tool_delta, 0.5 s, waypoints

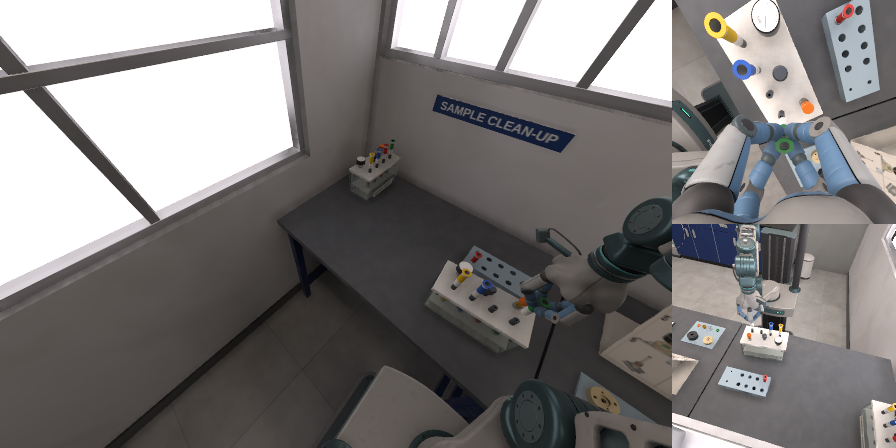R 450 486 188, 0 100 0, 93 0 -36, 8, tips 0 -13 155, 14 0 157, 0 13 157, -13 0 157. Base. Camera 733, 0 76 65, 100 0 0

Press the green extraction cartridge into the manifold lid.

R494499517500499500492t500533474i450500448m500450446r550500448 B500500500
